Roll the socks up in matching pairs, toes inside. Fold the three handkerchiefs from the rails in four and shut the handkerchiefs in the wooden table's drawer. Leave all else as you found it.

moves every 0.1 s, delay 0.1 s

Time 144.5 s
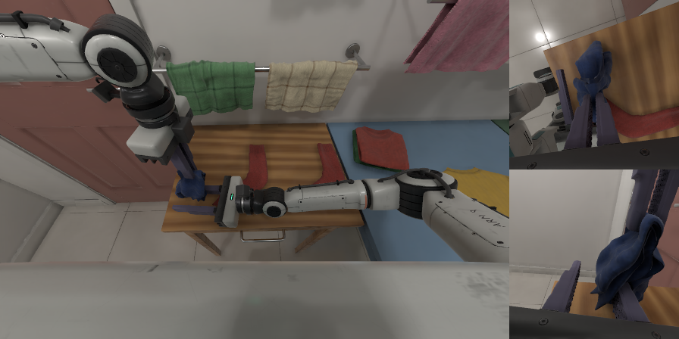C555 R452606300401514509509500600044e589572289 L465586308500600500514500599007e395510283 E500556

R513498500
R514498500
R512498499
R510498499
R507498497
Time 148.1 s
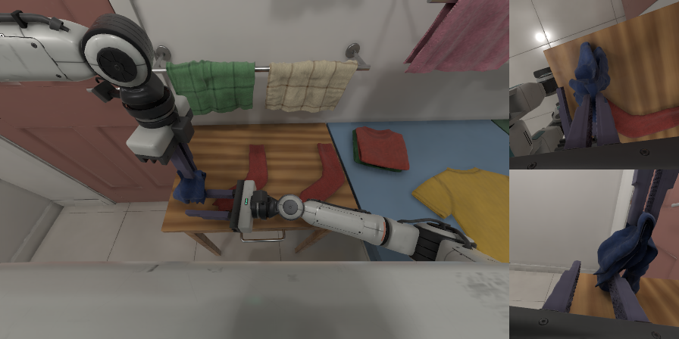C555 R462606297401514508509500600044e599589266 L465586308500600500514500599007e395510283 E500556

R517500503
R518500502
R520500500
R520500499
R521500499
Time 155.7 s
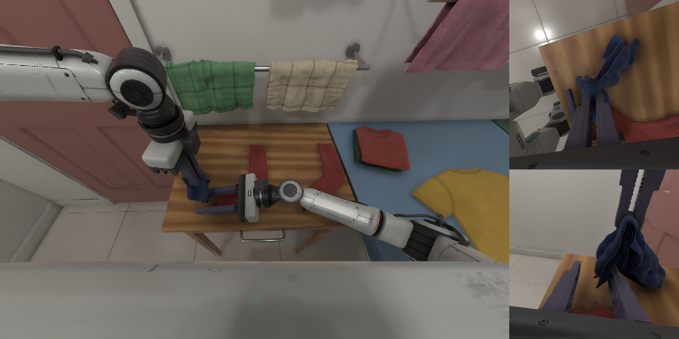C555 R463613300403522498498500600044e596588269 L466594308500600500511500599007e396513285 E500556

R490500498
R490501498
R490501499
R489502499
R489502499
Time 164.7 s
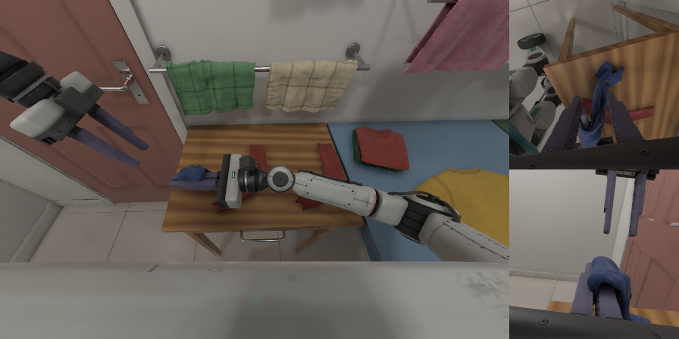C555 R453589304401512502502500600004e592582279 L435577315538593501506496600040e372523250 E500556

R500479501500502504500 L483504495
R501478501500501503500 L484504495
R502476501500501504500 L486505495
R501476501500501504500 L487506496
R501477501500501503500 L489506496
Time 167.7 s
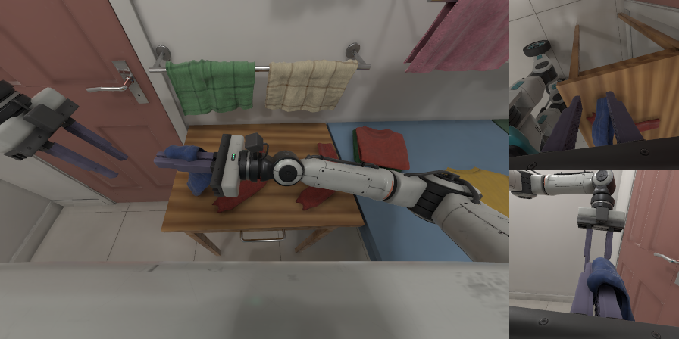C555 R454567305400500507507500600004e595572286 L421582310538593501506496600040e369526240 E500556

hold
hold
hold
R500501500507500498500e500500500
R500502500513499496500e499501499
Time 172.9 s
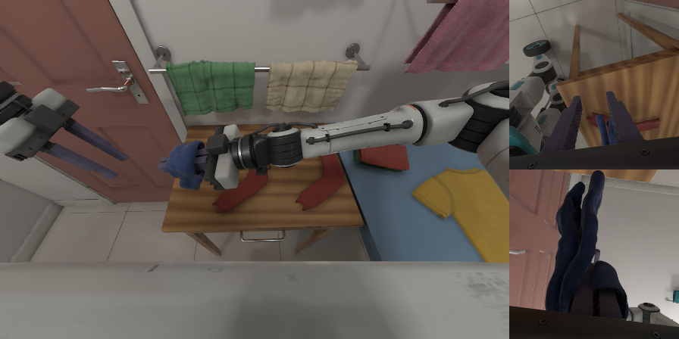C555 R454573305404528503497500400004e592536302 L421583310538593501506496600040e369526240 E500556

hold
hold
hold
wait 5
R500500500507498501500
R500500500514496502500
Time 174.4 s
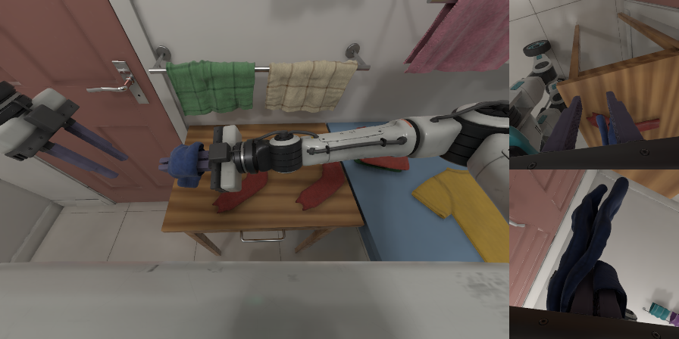C555 R454572305402521504503532405004e594543300 L421583310538593501506496600040e369526240 E500556

R500500500517497503500
R500500500517497503500
R500500500517498503500
R500500500517498503500
R501500500517498502500
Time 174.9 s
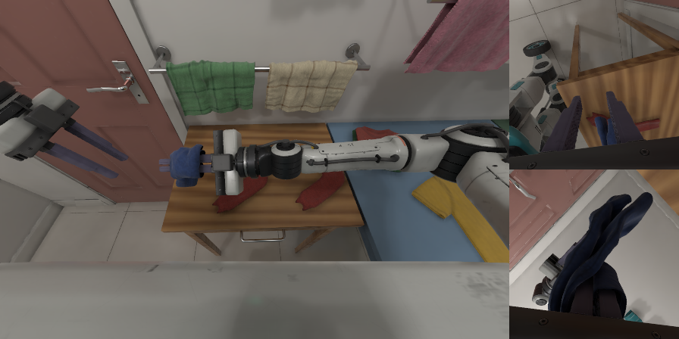C555 R454572305401514505505561421004e595551297 L421583310538593501506496600040e369526240 E500556

R501500501517499502500
R500500500518499503500
R500500500518499503500
R500500500517499503500
R500499500517499503500
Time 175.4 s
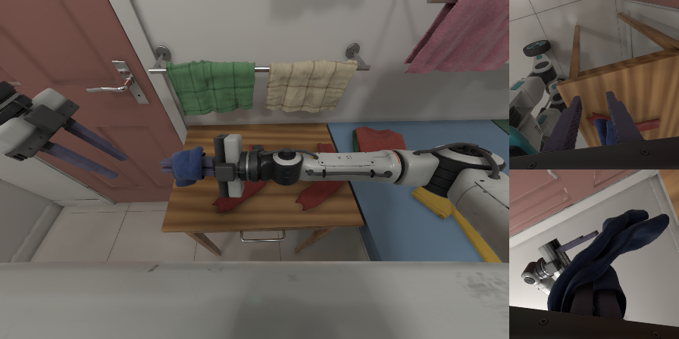C555 R454573305400507506503584445004e596559294 L421583310538593501506496600040e369526240 E500556

R500500499517499502500
R500500500517500502500
R500500500517500503500
R499500500517500503500
R500499500518501503500
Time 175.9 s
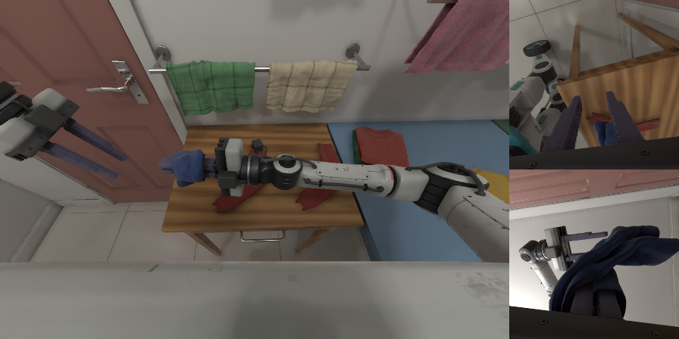C555 R454573305400500506499597475004e596568289 L421583310538593501506496600040e369526240 E500556

R500499500518501503500
R500500500516501502500
R500500500510501501500
R500500500
hold
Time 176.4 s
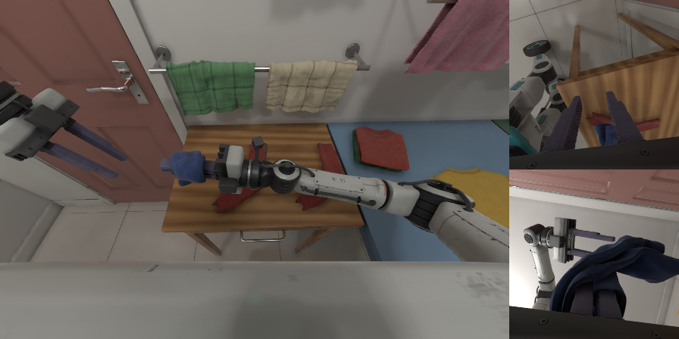C555 R454572305400495507495600500004e595576283 L421583310538593501506496600040e369526240 E500556

hold
hold
R500500500515500499500
R500500500529501498500e498507495
R500500500534502497500
R500499499534502497500
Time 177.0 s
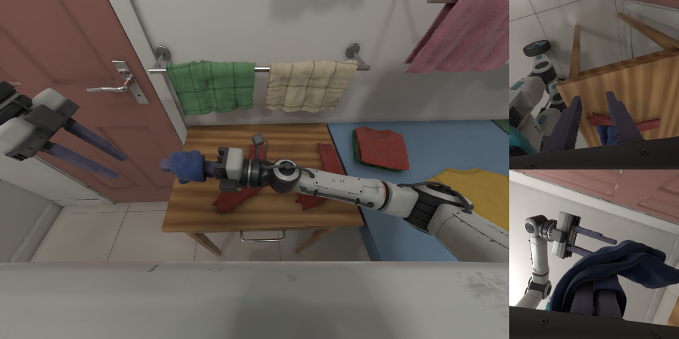C555 R454572305400495506496598522004e594577282 L421583310538593501506496600040e369526240 E500556

R500499500534502498500
R500500500534501498500
R500501500534502497500
R500500500532502497500
R500500500520501499500
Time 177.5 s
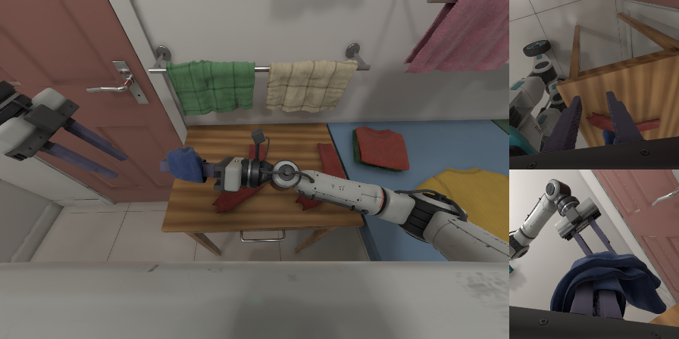C555 R454572305400495507502564577004e593580280 L421582310538593501506496600040e369526240 E500556

hold
hold
hold
hold
hold
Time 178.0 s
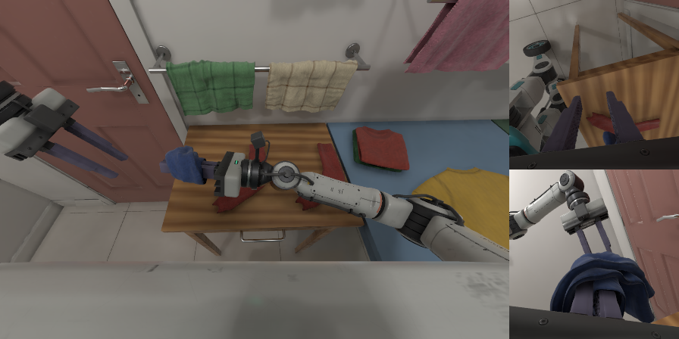C555 R454572305400494507503550587004e593582278 L421582310538593501506496600040e369526240 E500556

hold
hold
hold
hold
hold
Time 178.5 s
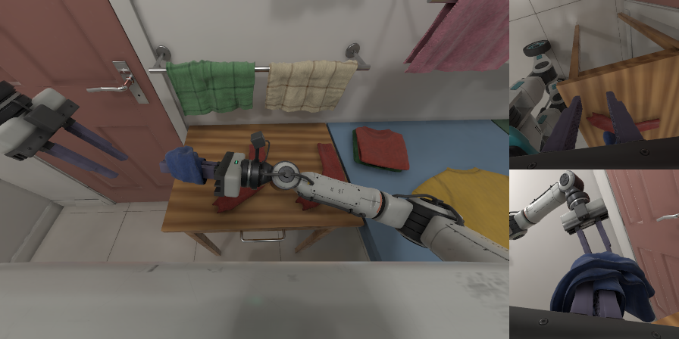C555 R454572305400494507503550586004e593582278 L421582310538593501506496600040e369526240 E500556

hold
hold
hold
hold
hold
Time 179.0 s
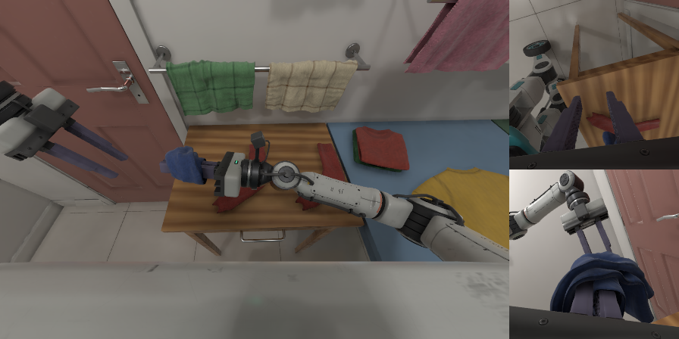C555 R454572305400494507503550586004e593582278 L421582310538593501506496600040e369526240 E500556

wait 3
R500500500499500499500
R500500500497500499500
R499501500494501499500
R499502500491501499500
R499502501489501498500
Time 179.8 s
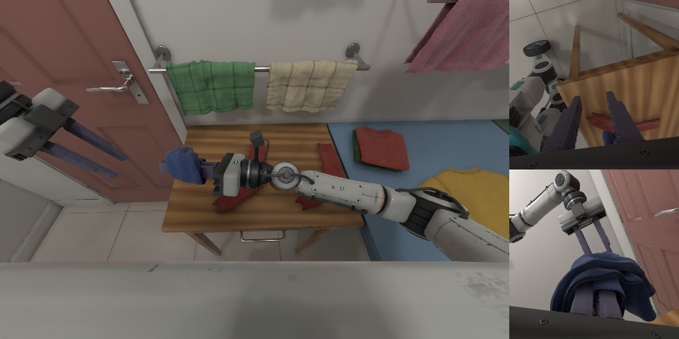C555 R454573305400496508504556583004e594579281 L421582310538593501506496600040e369526240 E500556

R498502500487501498500
R498503500486501498500
R499505500487501497500
R499506501487501497500
R499506501486501497500
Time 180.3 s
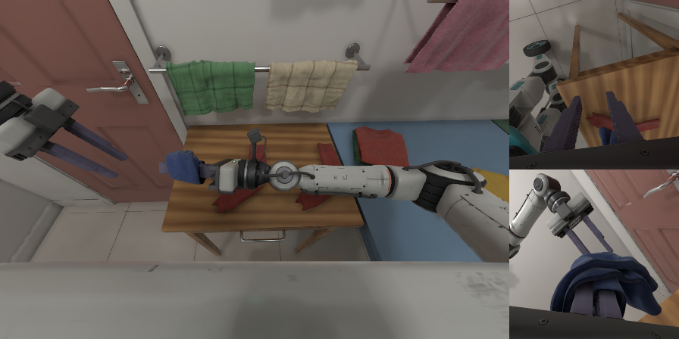C555 R453574305401503510509574567004e595567290 L421582310538593501506496600040e369526240 E500556

R498506501486502498500
R498506501487502498500
R498507500487501498500
R498508500486501498500
R498508500486501498500
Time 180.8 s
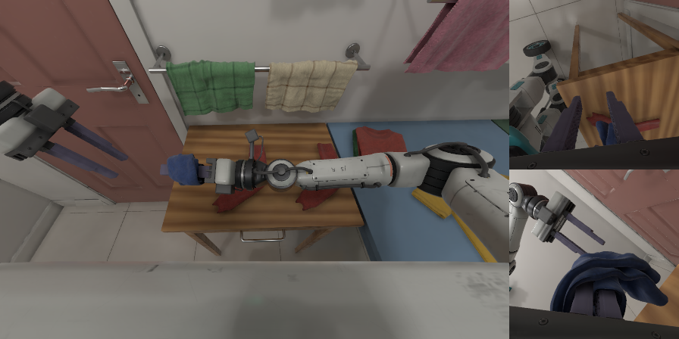C555 R452578306401509511513588545004e593560295 L421582310538593501506496600040e369526240 E500556

R498508501486501497500
R498508501487502497500
R498508500487502498500
R498508500486501498500
R498509501486501498500
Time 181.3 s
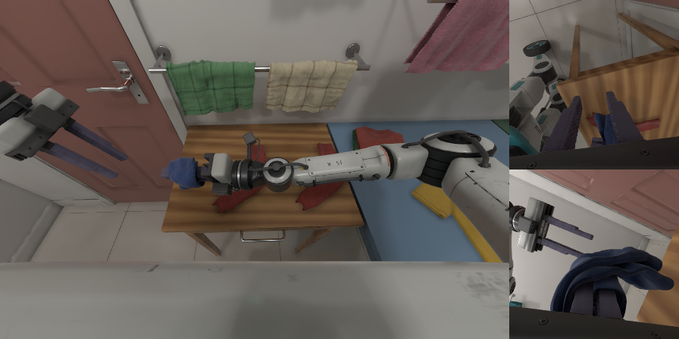C555 R451582306402516510518596521004e591555297 L421582310538593501506496600040e369526240 E500556

R498509501487501498500
R498509501488501497500
R497510502492501496500
R497512504496501495500
R497515507498501495500
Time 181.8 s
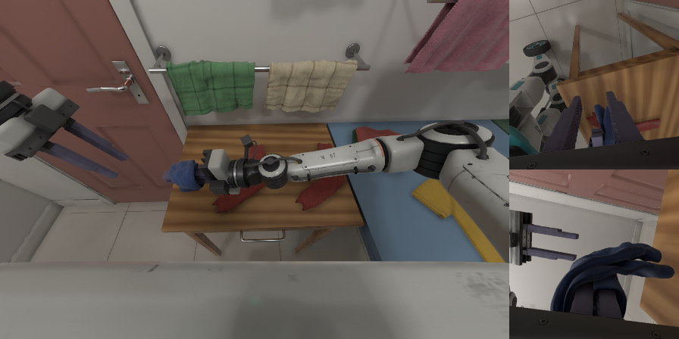C555 R450588307403524508524597501004e588552300 L421582310538593501506496600040e369526240 E500556

R496516509498501495500
R495516510498502494500
R495516510499501494500
R496516511499501495500
R497514512498501496500
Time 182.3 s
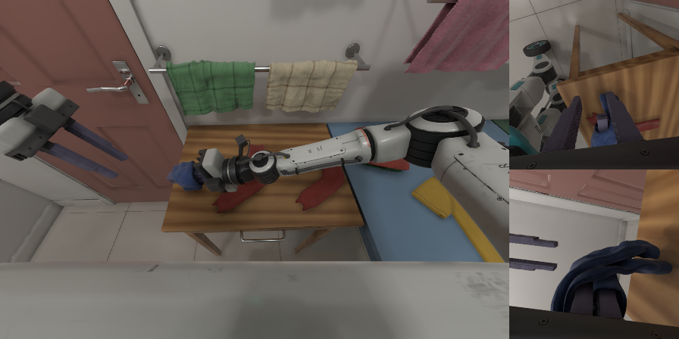C555 R447596312406533509533594498004e581547303 L421582310538593501506496600040e369526240 E500556

R498512512499501497500
R498511512
R498510512500501499500
R499509513
R499509514
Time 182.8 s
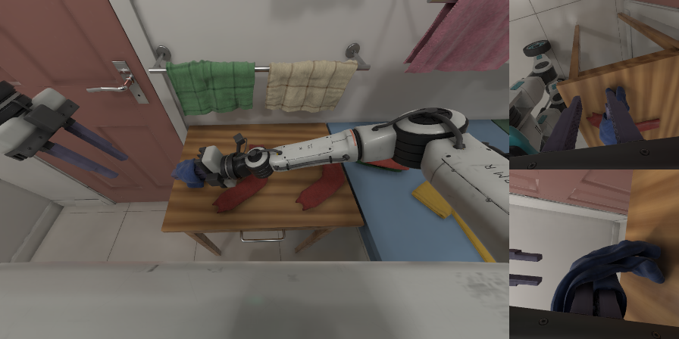C555 R446603318408537510537593496004e577548303 L421582310538593501506496600040e369526240 E500556

R499510515
R499509515500501499500
R499508515
R499508514
R499508515
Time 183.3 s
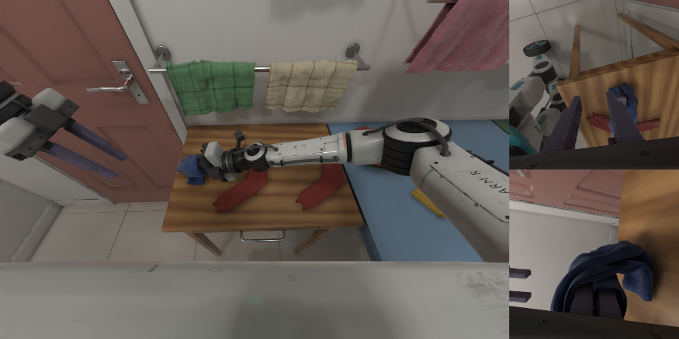C555 R445607326408538511537593496004e575552302 L421582310538593501506496600040e369526240 E500556

R499507515500501500500
R499506515
R499506515
R499506515500501499500
R499506516
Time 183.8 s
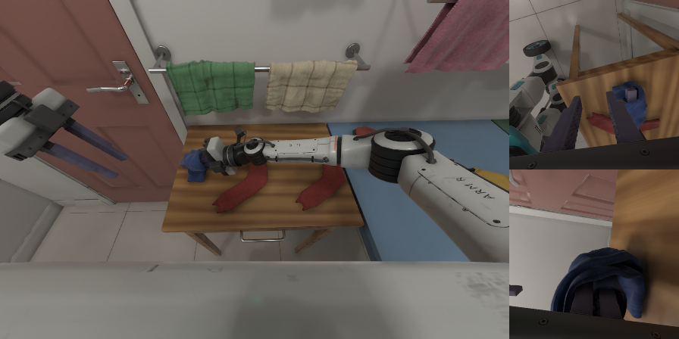C555 R445611335408538511537593495004e571557301 L421582310538593501506496600040e369526240 E500556

R499505516500501500500
R499505514e493510496
R500504512500501500500
R500503509
R500502506
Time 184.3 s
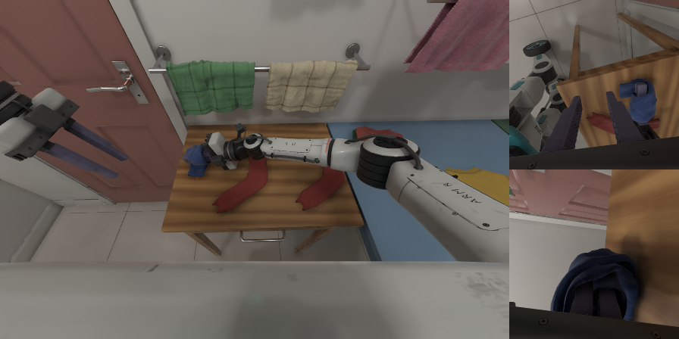C555 R444614342408538512537593495004e567560300 L421582310538593501506496600040e369526240 E500556

hold
R500500501
hold
hold
R500500500501499500500 L501500501501500500500
R500500499503499499500 L503500503503499500500
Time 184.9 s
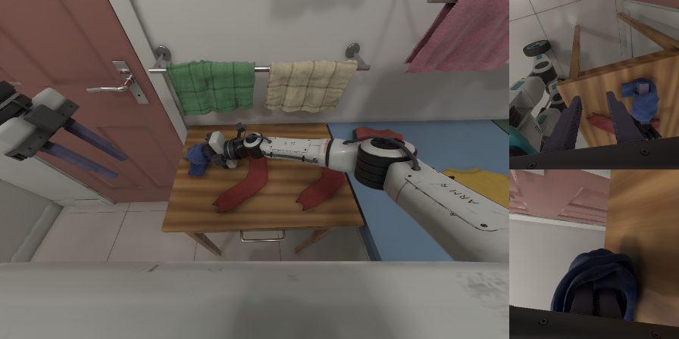C555 R444614343408538513537593495004e566561299 L421582311538593501506496600040e369526240 E500556

R500500497505498499500 L505500506505498499500
R500500497506497499500 L506500507506498499500
R500501497508497499500 L508500508508498499500
R500501496509496498500 L509500509509497499500
R500500495510496498500 L510500510510497499500
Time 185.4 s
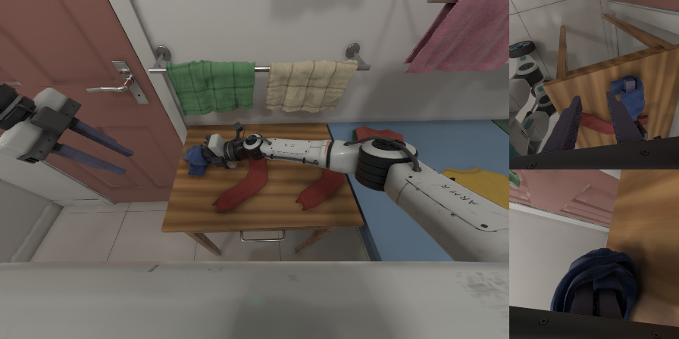C555 R444614342408538513539592508004e567562299 L425582314539591513503484599040e369527237 E500556

R500500495510496499500 L511500510510497499500
R501501496510496499500 L511500509510497498500
R500500496510495498500 L511500508509497498500
R500500496511496498500 L511501507509497499500
R500500496511496499500 L512501507510497499500
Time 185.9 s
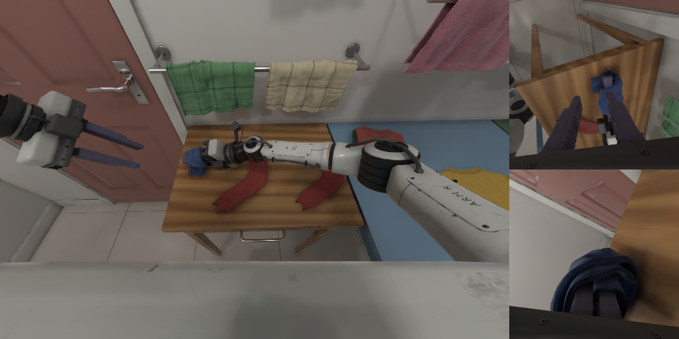C555 R444614339408538512540587529004e568562299 L430583319539586532497467594040e368528232 E500556

R500501497510496499500 L513501507510497499500
R500500498510496498500 L512501507510496499500
R500500498510496498500 L512501507510497499500
R500500498510495499500 L513501507509497498500
R500500498510495499500 L513501507509497498500
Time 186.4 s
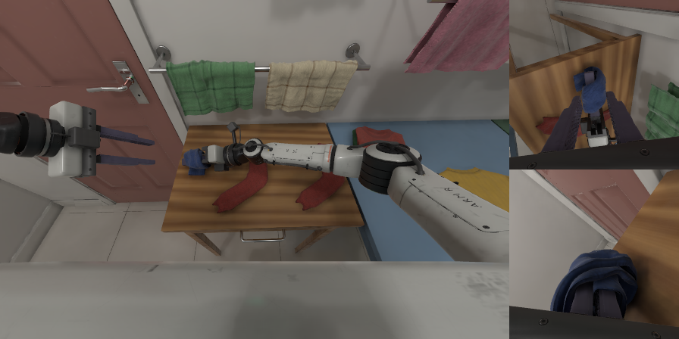C555 R444614338408538513539579548004e569563298 L437583323538578550490450586040e368529229 E500556

R500501499510496498500 L513501506510497499500
R500500500509497499500 L514501505508497499500
R500500500507497499500 L514501504506498499500
L515504503
R500499500 L515506502502500500500
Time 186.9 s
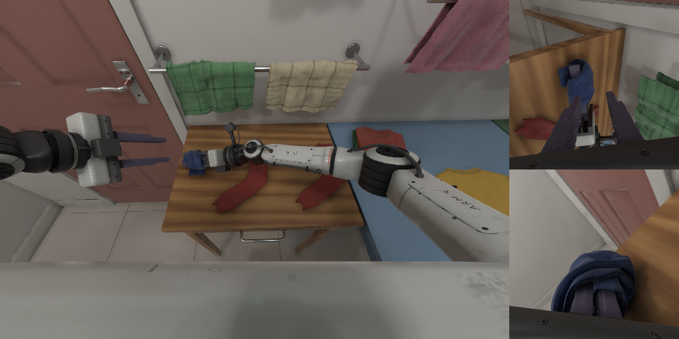C555 R444615338408538512537569562004e570565297 L445584326537569562485439578040e368529230 E500556

R500499500501500500500 L516508502
R500500500 L516509501500500500500
L517510500
L518511499e503499522
L517512499e504500522
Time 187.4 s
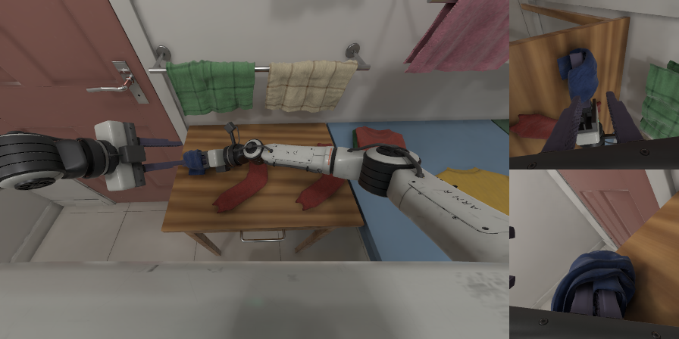C555 R444615337408538513537569563004e570565297 L454589327537569563485438577040e369530240 E500556

Re500500501 L516512499e505507519
L515511499e505518514
L514510498e505522511
L511508498e504520507
L508505499e503516504
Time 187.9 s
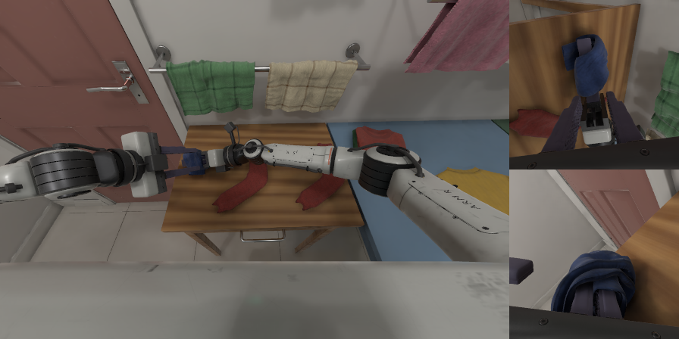C555 R444614337408538513537569563004e570565298 L462595326536569562485438577040e372535249 E500556

L504503500e502510502
hold
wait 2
L501500500
L503501500500500500496
L504501501
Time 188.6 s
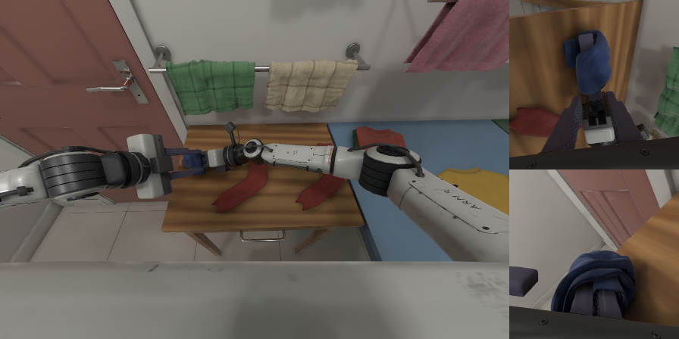C555 R444614337408538513537569563004e570564298 L464596326537569562485438577040e373540251 E500556

L504502502500500500494
L505503503e502508504
L506503503e504511505
L505504504
L505504504
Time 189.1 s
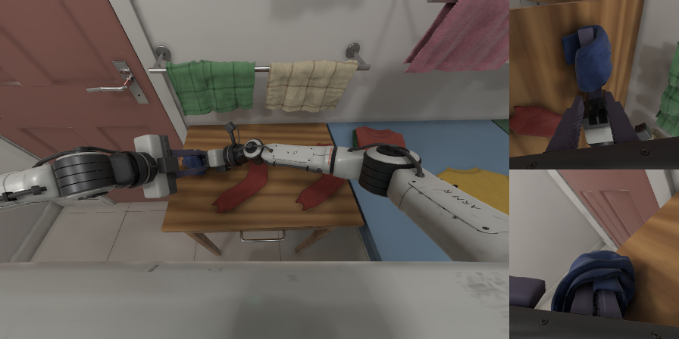C555 R444614337408538513537569563004e570565298 L467597327537569562486438577034e374543253 E500556

L505505504
L505505505
L505506506
L504507506e505511504
L504508507e505513503
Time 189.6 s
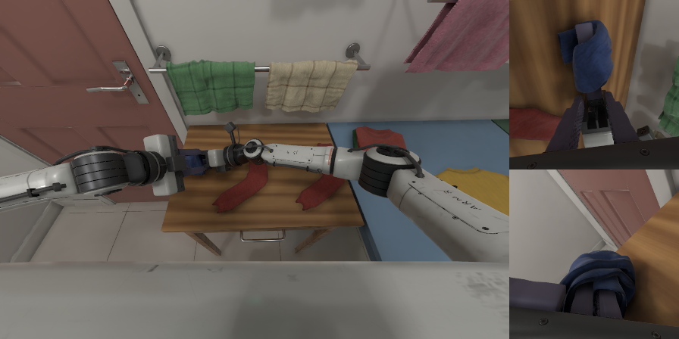C555 R444614337408537512537569563004e570565297 L469599330537569563485438577034e376547257 E500556

L504510508500500500497e506512504
L504512510500500500497e506512505
L505511510e507513505
L504509509e506511504
L503509508e506511503
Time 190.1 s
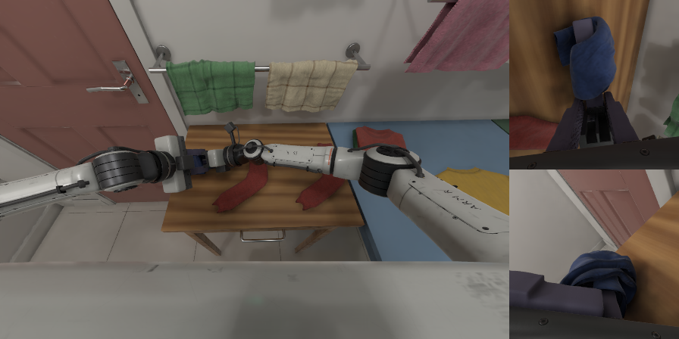C555 R444614337408538513537569563004e570565298 L471605334537569563485438577031e379553259 E500556

L502507506e505510501
L501505504e504508500
L500502503
hold
hold
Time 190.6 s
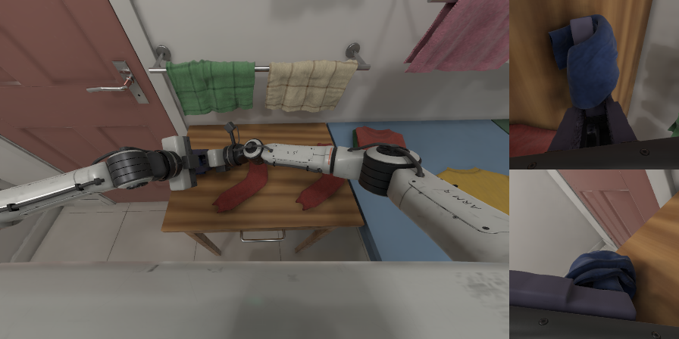C555 R444614337408538513537569563004e570564298 L472608337537569563486438577031e381558260 E500556

hold
hold
Le501504498
R500500500500500500509
Le502505498
R500500500500500500510
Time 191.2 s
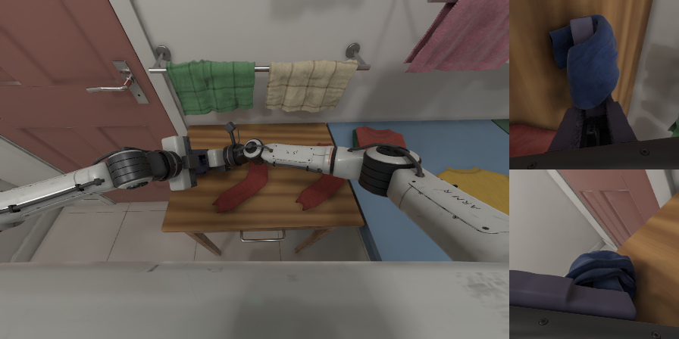C555 R444614337408538513537569562005e570565298 L472608337537569563485438577031e382559259 E500556

R500500499500500500504 Le502505498
hold
Le502507497
R501500500500500500497 L500500499499500500500
R500500500500500500505 Le503507498
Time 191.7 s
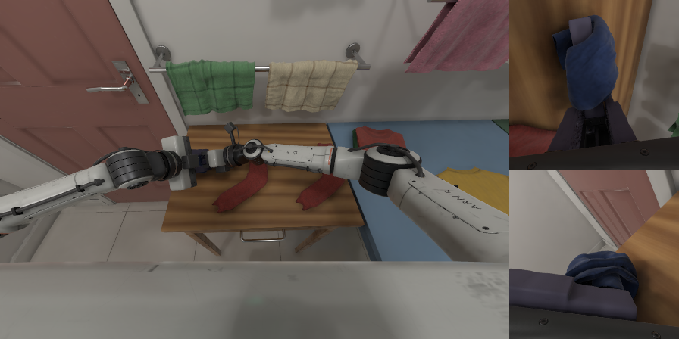C555 R444614337408538513537569562008e570564298 L472608337537569562485438577031e382561258 E500556

R500500500500500500506 L500499501
L498501500e502505496
R501500500 L496501501
R502500500 L496502500
L496502501
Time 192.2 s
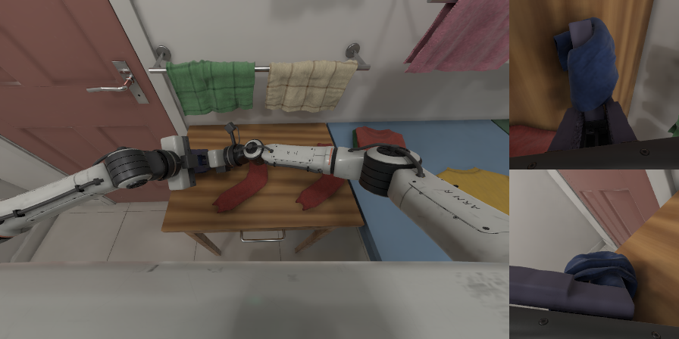C555 R444615337408538513537569562014e570565298 L471608337537569562485438577031e383564256 E500556

R501499500 L496502501500499500497
R502499500 L496501501
R503499499 L497501500
R504498499 L498501500
R506497499
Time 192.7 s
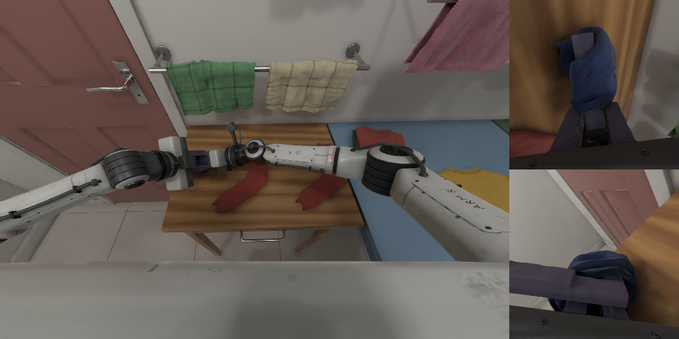C555 R445614337408538513537569562014e571564298 L470609338537569562485438577029e382563255 E500556

R507497499
R507497499
R507497499
R507497500
R506497499
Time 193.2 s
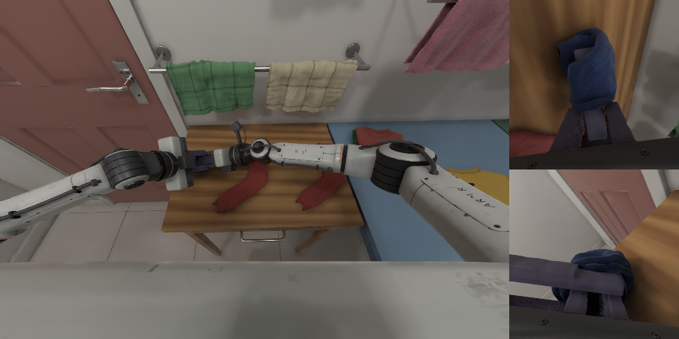C555 R449613337408538513537569562014e575563298 L469609338536569562485438577028e382563255 E500556

R506497499
R507498500
R507498499
R506497499
R506498499
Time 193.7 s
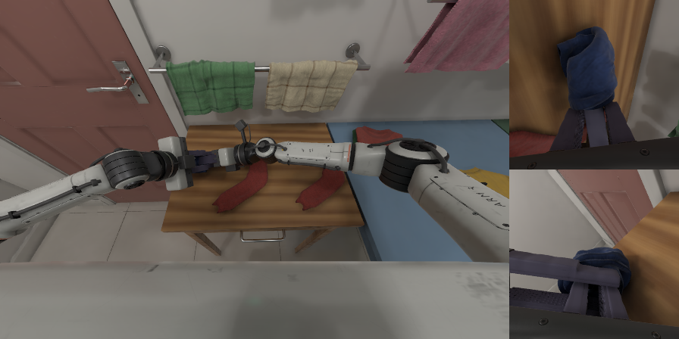C555 R453611336408538513537569562014e579561298 L469609338536569562485438577028e382563255 E500556

R504498499
R503499499
hold
R501500500
hold
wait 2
